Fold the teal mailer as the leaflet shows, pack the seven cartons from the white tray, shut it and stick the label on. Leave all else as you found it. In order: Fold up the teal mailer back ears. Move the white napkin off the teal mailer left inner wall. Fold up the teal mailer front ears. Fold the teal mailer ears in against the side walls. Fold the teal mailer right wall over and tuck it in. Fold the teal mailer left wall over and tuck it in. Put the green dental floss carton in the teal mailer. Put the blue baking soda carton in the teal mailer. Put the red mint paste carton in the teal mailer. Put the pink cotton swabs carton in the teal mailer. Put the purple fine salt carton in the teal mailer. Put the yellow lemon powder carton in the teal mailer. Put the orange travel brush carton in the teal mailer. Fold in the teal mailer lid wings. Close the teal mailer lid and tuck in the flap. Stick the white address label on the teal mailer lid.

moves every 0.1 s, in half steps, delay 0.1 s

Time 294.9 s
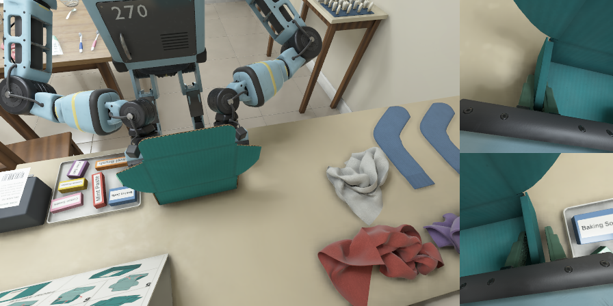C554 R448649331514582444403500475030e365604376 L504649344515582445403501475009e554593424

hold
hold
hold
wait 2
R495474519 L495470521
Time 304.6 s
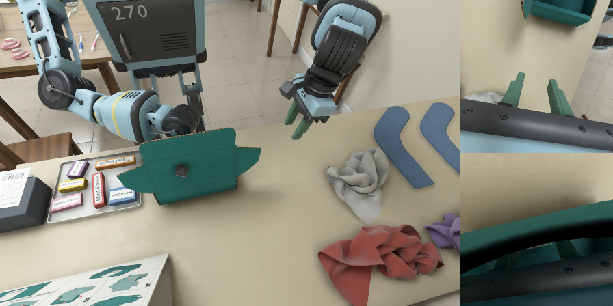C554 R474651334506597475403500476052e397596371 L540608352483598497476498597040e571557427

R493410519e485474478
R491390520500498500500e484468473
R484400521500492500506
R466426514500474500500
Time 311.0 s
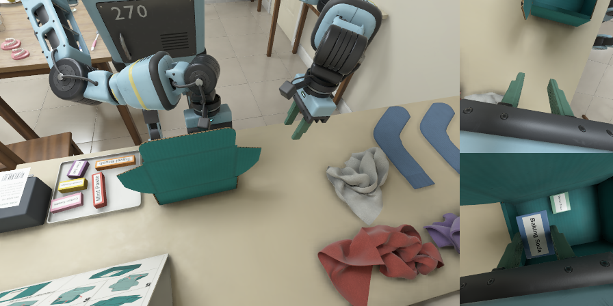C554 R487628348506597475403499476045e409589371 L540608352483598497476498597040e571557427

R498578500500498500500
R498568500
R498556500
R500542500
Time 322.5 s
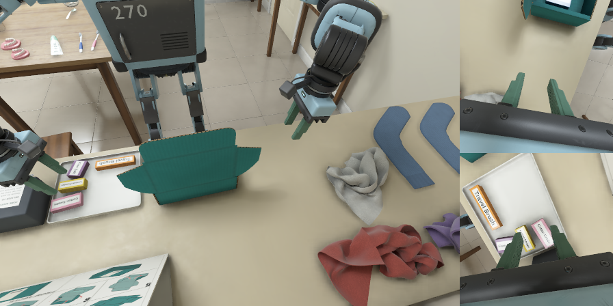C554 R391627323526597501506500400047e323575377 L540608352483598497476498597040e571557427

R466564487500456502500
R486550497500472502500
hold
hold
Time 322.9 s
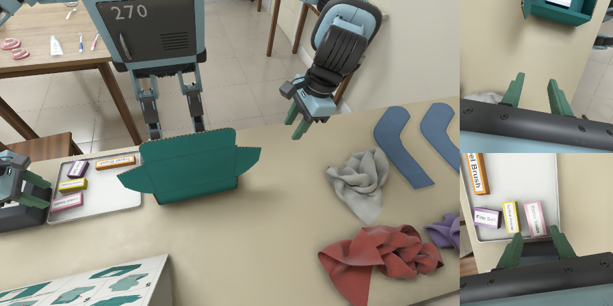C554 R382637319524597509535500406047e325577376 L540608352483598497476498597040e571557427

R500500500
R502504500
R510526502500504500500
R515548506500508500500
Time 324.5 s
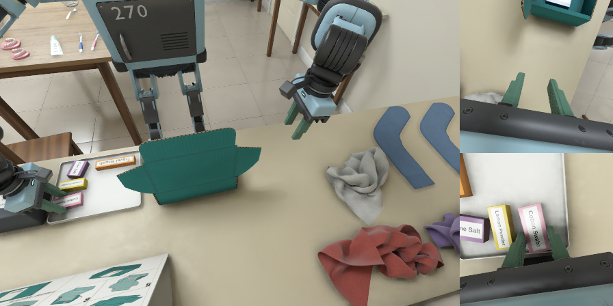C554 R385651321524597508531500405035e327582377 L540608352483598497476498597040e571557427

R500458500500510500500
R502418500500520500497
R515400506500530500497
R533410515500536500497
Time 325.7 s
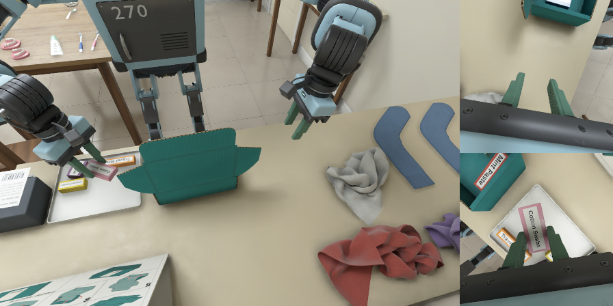C554 R417626333524597490465499406034e335581371 L540608352483598497476498597040e571557427

R596498536500548500500
R596502537500550500500
R593504532500550498500
R591506531500550498500
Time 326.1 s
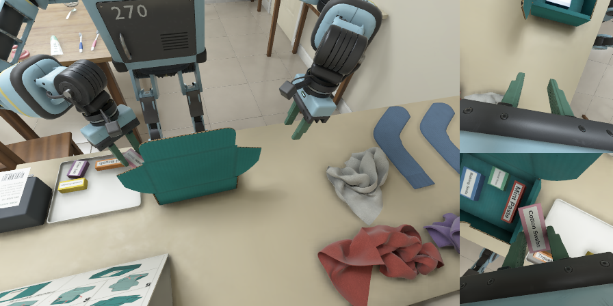C554 R438625341519597483435499424034e354588366 L540608352483598497476498597040e571557427

R589506531500550500500e606520498
R589508531500550500500e608514505
R587506530500550498500
R581506529500546498500
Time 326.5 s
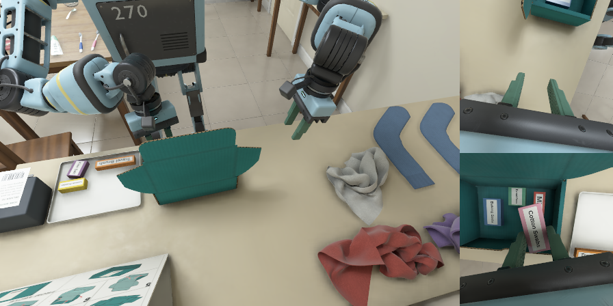C554 R458627347512597477411500454034e377593366 L540608352483598497476498597040e571557427

R549504518500528500500
R517502506500510500500
hold
hold
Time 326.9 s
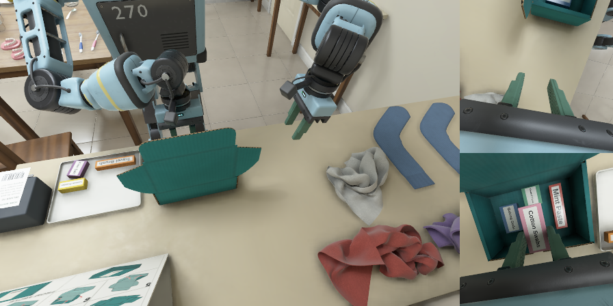C554 R469628351506597475403500475034e391595369 L540608352483598497476498597040e571557427

R498532500
R498566501
R497578503
R498568501
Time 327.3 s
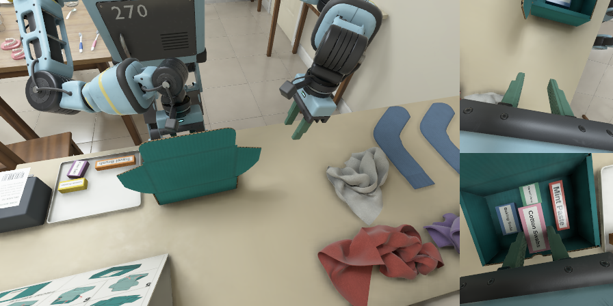C554 R469635352507597475403500474034e390598371 L540608352483598497476498597040e571557427

R498556500e491514510
R500544500e495508505
R500534500
R500528502500500500512
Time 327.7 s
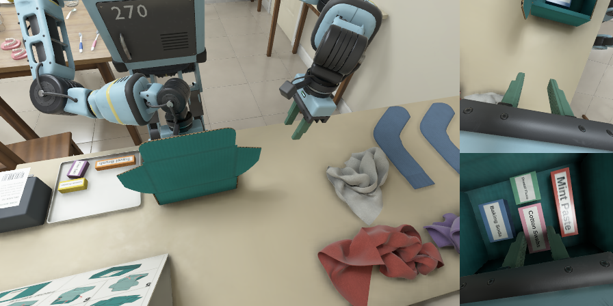C554 R468647352507597475403500474034e389601373 L540608352483598497476498597040e571557427

R500516500
hold
hold
hold
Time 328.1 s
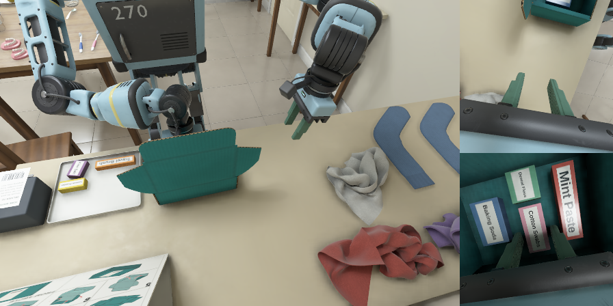C554 R468651352507597475403500474046e389602374 L540608352483598497476498597040e571557427

hold
R500456500
R498412500
R498392500
R488402499500502500505
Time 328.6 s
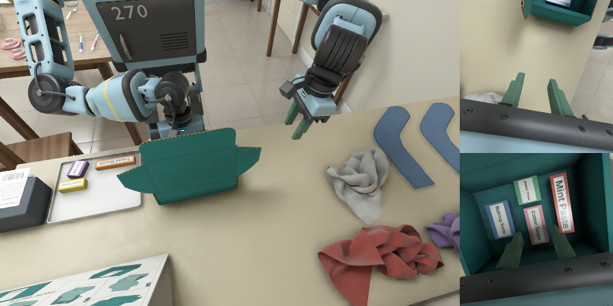C554 R468639352507596475403500474046e389600372 L540607352483598497476498597040e571557427

R457428498500506500500e471474474
R422458497500510502500e432468466
R402482496500512502500e406458464
R394492496500512500500e394452469
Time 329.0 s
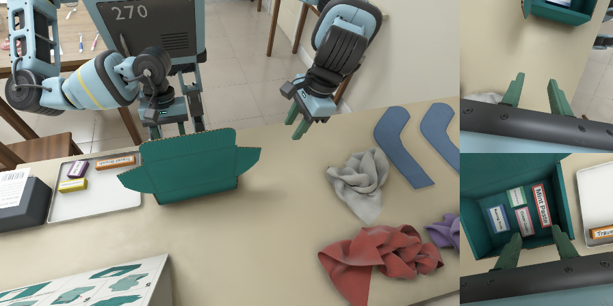C554 R457625351506596474402500479051e382594366 L540608352483598497476498597040e571558427

R394498496502512500500e394468488
R394502496502514500500e397484507
R393504498502514500500
R391504497502512500500
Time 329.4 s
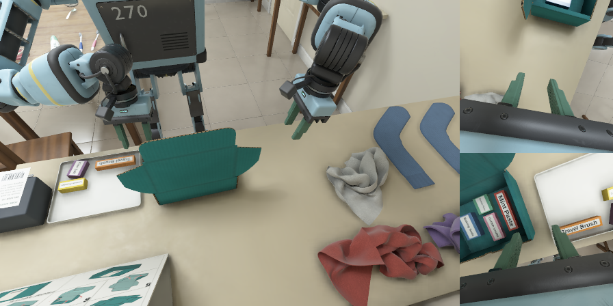C554 R434625351503596473401500489051e360587364 L540607352483598497476499597040e571557427

R394504496502512500500
R394506496500512500500
R394508496500512502500
R394510496500512502500e403464548
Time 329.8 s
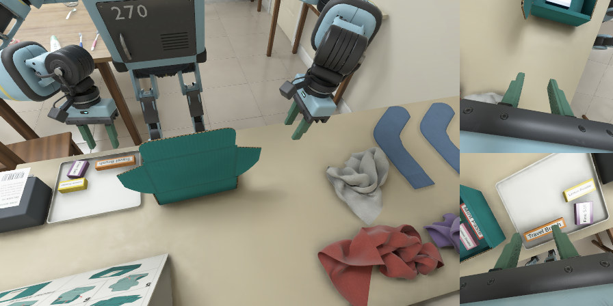C554 R411626350501596474400501497051e337584371 L540608352483598497476498597040e571557427

R396510496500512500500e406456553
R402518498502510500500e417464560
R424544497502510500500e443486554
R451566498500510500500
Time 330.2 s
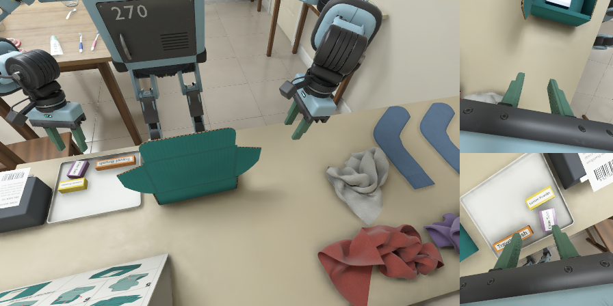C554 R389629350499597474400500506051e318577383 L540607352483598497476499597040e571557427

R477550500500508500500
hold
hold
R500500500
R500506498
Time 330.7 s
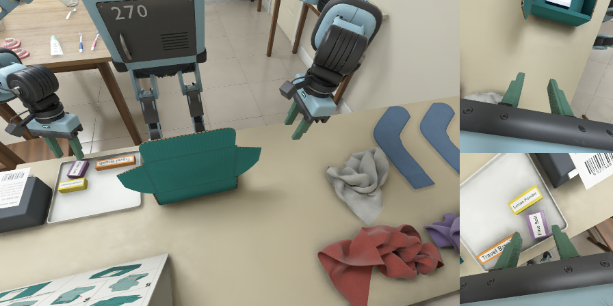C554 R385637350498597474401500510051e314577388 L540608352483598497476498597040e571557427

R500528494500496502500
R500548490500494502500
R500548494500494500500
R500538498
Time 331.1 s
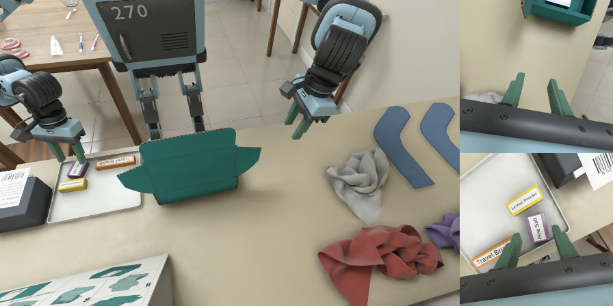C554 R385643349497597474400499508051e315580388 L540608352483598497476498597040e571557427

R500532500
R500528500500500500497
R500518500
R498506500500500500497
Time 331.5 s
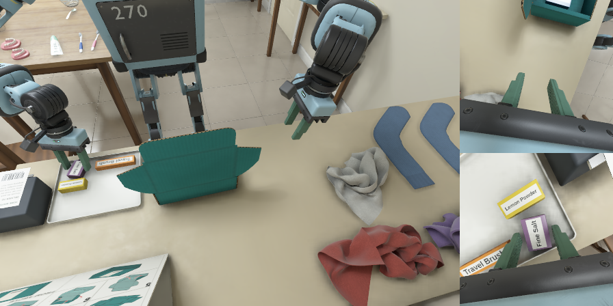C554 R385650349498597474400500506049e315582389 L540608352483598497476498597040e571557427

hold
R498500500500500500497
hold
R500500500500500500497
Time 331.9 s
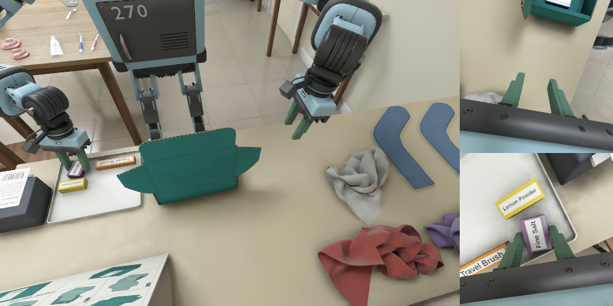C554 R384651348498597474400500506043e315582390 L540608352483598497476498597040e571557427

hold
R500498500500500500497
hold
R500500500500500500497
R500500500500500500497
R500494500500500500497
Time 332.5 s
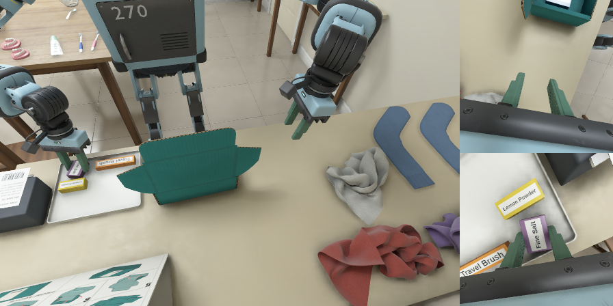C554 R384651348498597474400500506039e315582390 L540608352483598497476498597040e571557427

R500458500
R502418499500496500497
R515404500500494500500
R531410501500494500500e514480470
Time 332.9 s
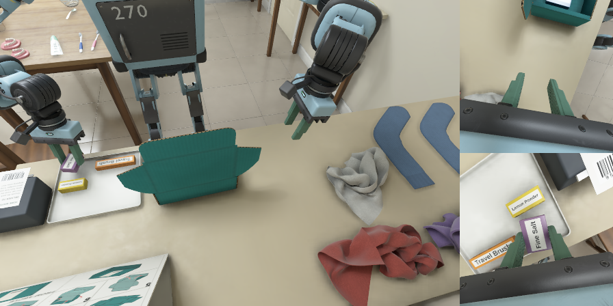C554 R385640348499597474400500505039e314579389 L540607352483598497476498597040e571557427

R560434501500492500500e540502454
R584458501500492500500e568524443
R597478500500494500500
R599488500500494500500
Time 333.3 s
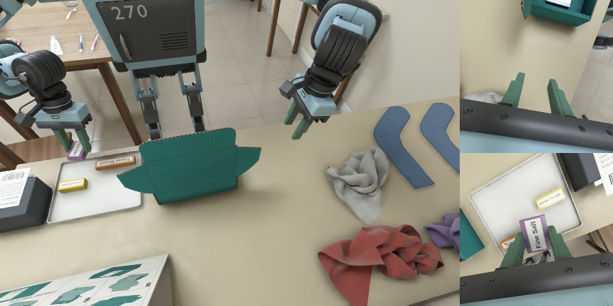C554 R399627348500597474400500499039e322579380 L540608352483598497476498597040e571557427

R601492501500492500500
R603494501500492500500
R603496501500492500500
R601498501500492500500e599510467
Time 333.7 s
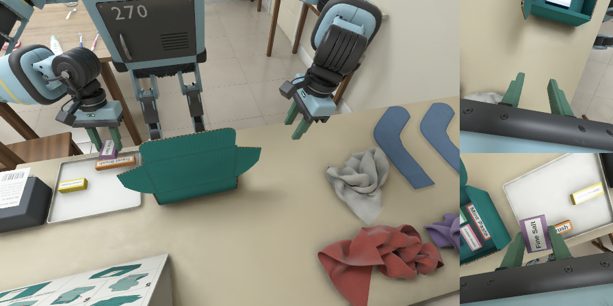C554 R421625348502597474400500494039e342586369 L540608352483598497476498597040e571557427

R601500501498492500500e598504473
R600502503498492500500e596504481
R600502503500492500500e596502489
R601504501500490498500e595498493
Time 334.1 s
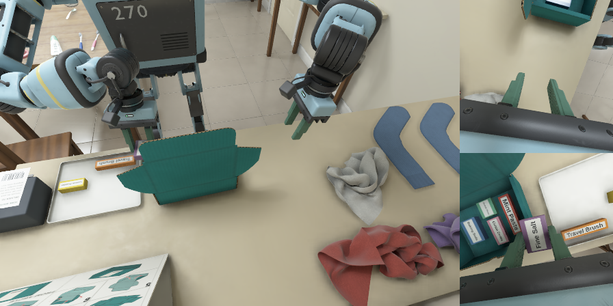C554 R443626348502597474401499488039e364588364 L540608352483598497476498597040e571557427

R603504501500490498500
R600506503500490500500
R601504501498490500500
R601506501499490498500
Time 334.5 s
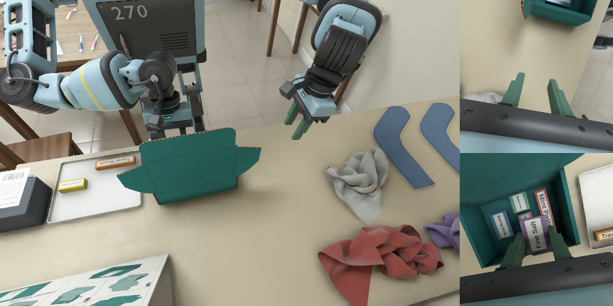C554 R465627348504597475402499481039e385588363 L540608352483598497476498597040e571557427

R601506501500490498500
R595504501500490500500e584476517
R560502501
hold
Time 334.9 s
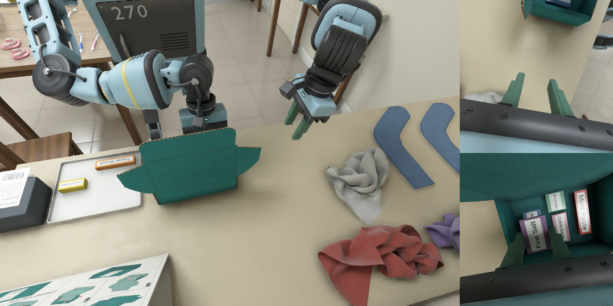C554 R486628348506597475403499474039e405584366 L540608352483598497476498597040e571557427

hold
hold
hold
hold
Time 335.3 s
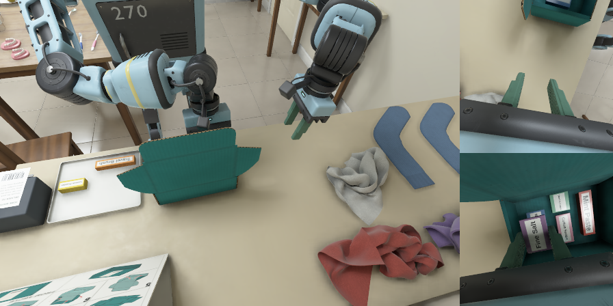C554 R486628348506597475403499474039e407583367 L540608352483598497476498597040e571557427

R502536499
R502570499
R500574500
R502554500
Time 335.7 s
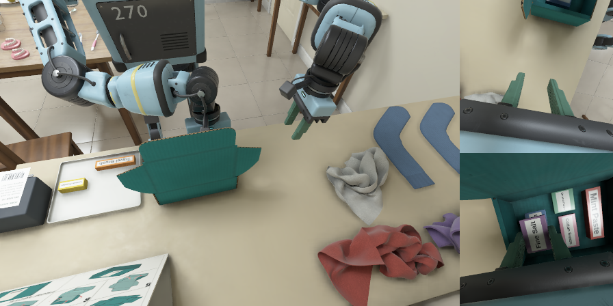C554 R487638348506597475403499474039e407586369 L540608352483598497476498597040e571557427

R502542500
R500534500500500500509
R500520500
R500506500
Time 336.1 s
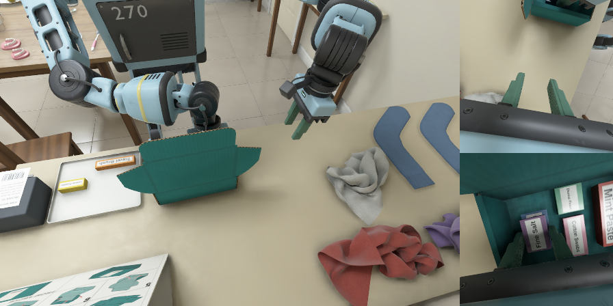C554 R487646348506597475403499474047e407590371 L540608352483598497476498597040e571557427

hold
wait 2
R500454500e496480484
R498410501500500500497e492464473
R480400499500492500500e475462469
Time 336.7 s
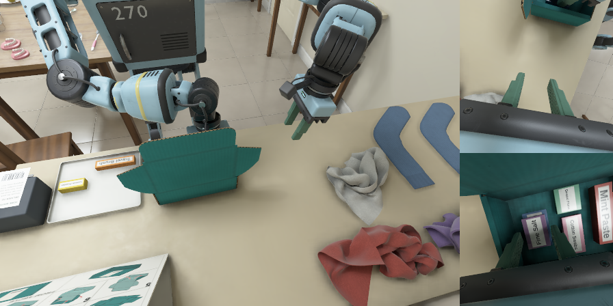C554 R487640348506597475403500474048e407589370 L540608352483598497476498597040e571558427

R456420495500482500497
R427452488500468500497
R405484484500458500500
R393498481500454502500
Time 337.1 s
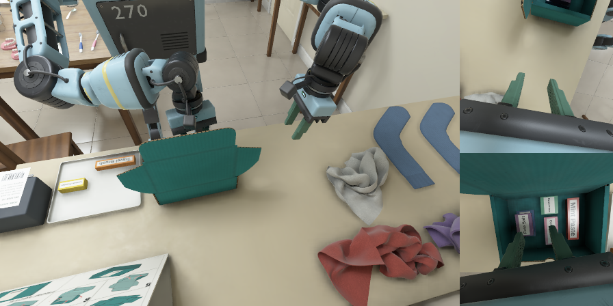C554 R475626347511596476409500457042e396584363 L540608352483598497476498597040e571557427

R393498483500454502500e376490483
R395498484502454500500
R395498484502454500500
R393500483500454502500
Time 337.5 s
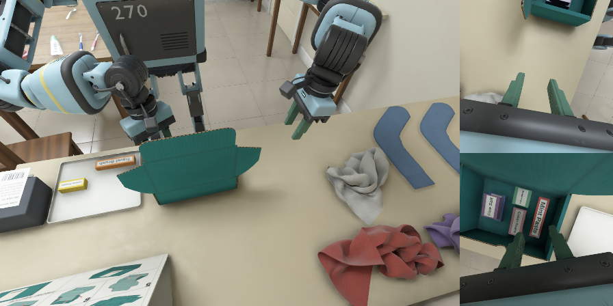C554 R452625343519596481429500429042e370582360 L540608352483598497476498597040e571557427

R392500485500456502500
R392502485502458500500
R395504484502458500500
R395506484500458500500
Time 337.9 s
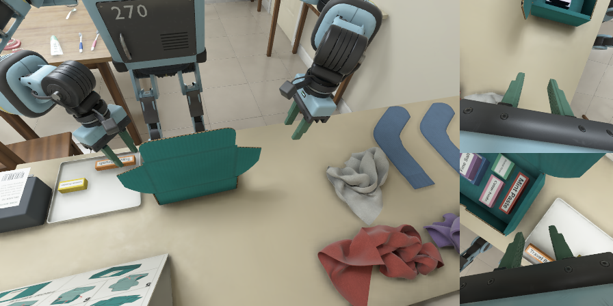C554 R429625340523597488456500410042e345578364 L540608352483598497476498597040e571557427

R395506484500460500500e412466540
R393506483500460502500
R393508483500460502500
R395510484500462500500
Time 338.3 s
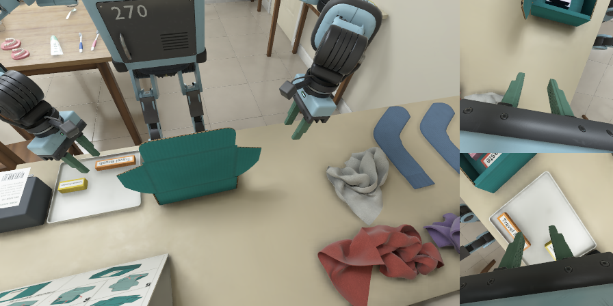C554 R406626337525597496485500401042e326572373 L540608352483598497476498597040e571557427

R399516485500462500500
R420544488500458502500
R448566493500458502500
R476552498500472500500
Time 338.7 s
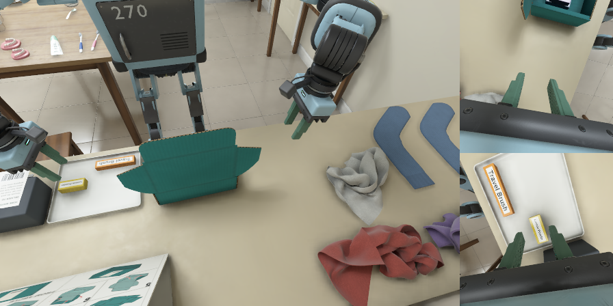C554 R387633335525597504515500401042e315568382 L540607352483598497476499597040e571557427

R494518499500490500500
hold
hold
hold
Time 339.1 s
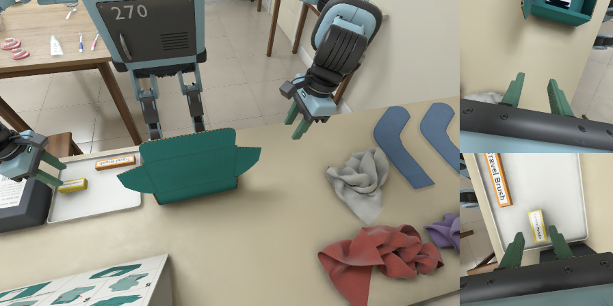C554 R385637334525597506523500403042e316570382 L540608352483598497476499597040e571557427

hold
R506526500
R512552501
R510554502
R502538500
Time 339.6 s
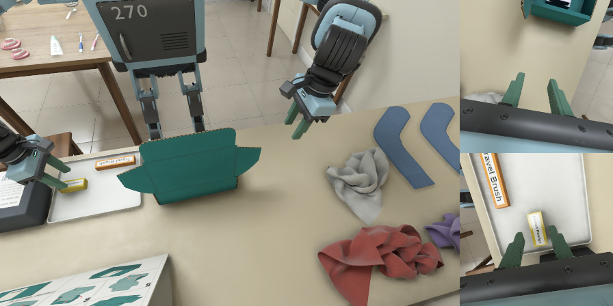C554 R386643334525597506523500403042e317573381 L540608352483598497476498597040e571557427

R500532500e507506496
R500530500
R500516498
hold
